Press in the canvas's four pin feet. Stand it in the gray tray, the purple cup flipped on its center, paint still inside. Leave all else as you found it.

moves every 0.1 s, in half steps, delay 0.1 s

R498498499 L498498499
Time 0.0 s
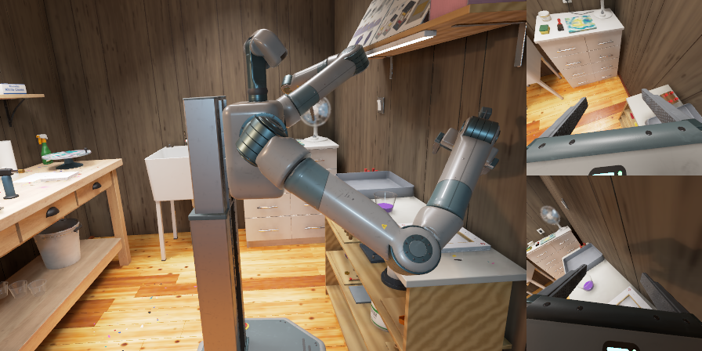C514 R649559503533545583573543448128e575586414 L548539696525572565597486478128e590471597

B500503500
B498509502
B496519503
B494529505
B493539506
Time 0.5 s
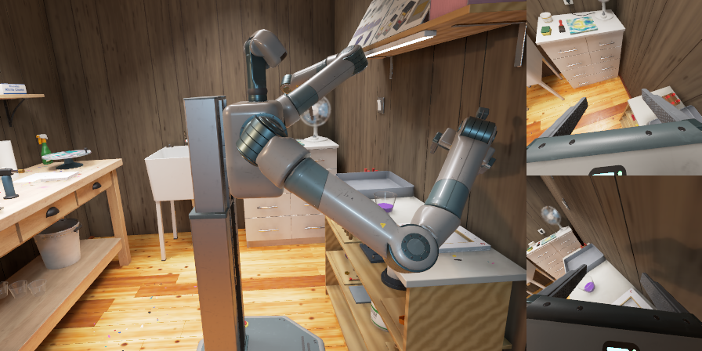C514 R649559508532545583573544448128e575586418 L546538700525571566597486479128e590471600

B491547508
B490554509
B489560510
B488565511
B487569511
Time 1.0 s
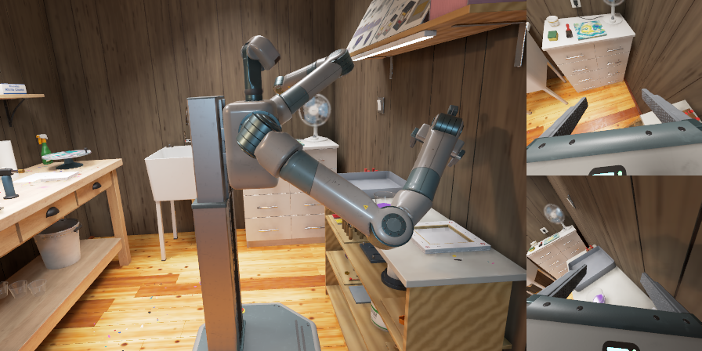C514 R645559540529545584575544450128e574586445 L536539729523572566597486482128e584471628

B486571512
B486572512
B486571512
B487569512
B487565511
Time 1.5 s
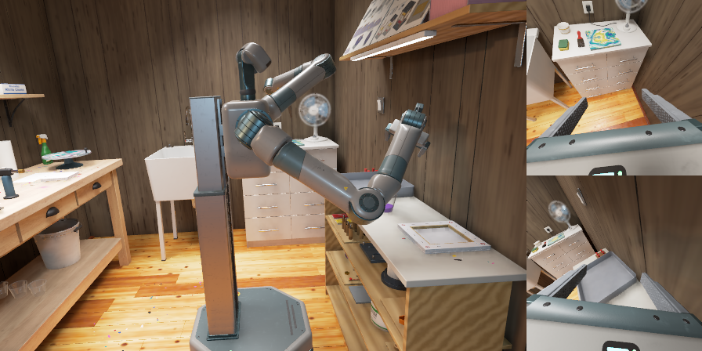C514 R638559584526546585577543453128e571586485 L522539769520572567598486486128e573471669

B488561510
L498496495 B489555509
B491548508
B493540507
B494532506
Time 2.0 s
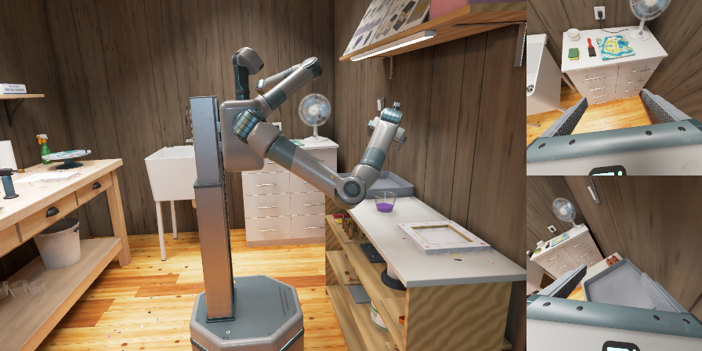C514 R632559619523546586579543456128e568586519 L509540799518572567598486489128e563471702

B496522504
B498512502
hold
hold
hold
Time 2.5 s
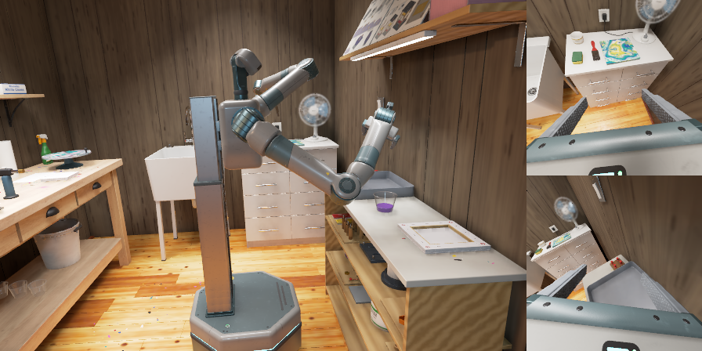C514 R630559628522546586579543457128e566586530 L505539807517572567598486490128e560471713

hold
hold
hold
hold
hold
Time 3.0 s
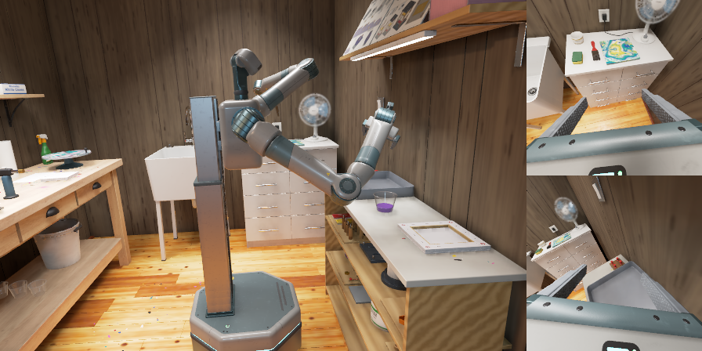C514 R630559628522545586579543457128e567586530 L505539807517572568599486490128e560471714

R499502504498500499460
R498508512496500499460
R497524535491502497460
R497540558483504494460
R497556583475504492460
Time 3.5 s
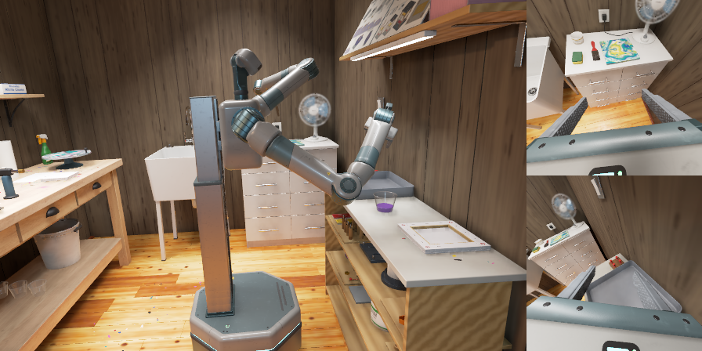C514 R630562631523548585579541455088e567586532 L505539807517572568599486490128e560471714

R498568599472506490460
R497574607470506490500
R499578608468506489464
R499576608468506489500e521496600
R499576608468506487500e517494605
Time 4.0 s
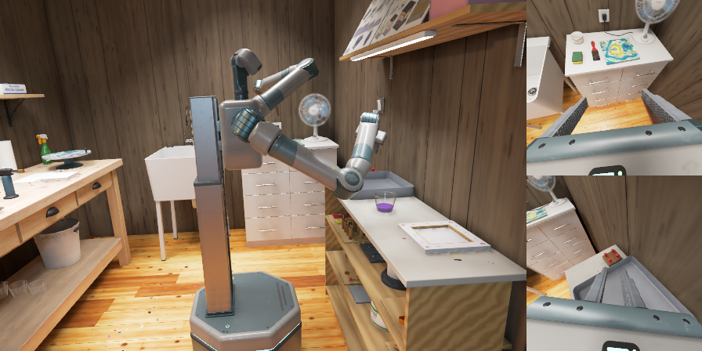C514 R631577653530563571580525445032e572585546 L505539807517572568599486490128e560471714

R497576607468506487500e511494610
R500576606468506487500
R504576601472506490500
R508576594477504492500
R515566575485504495500
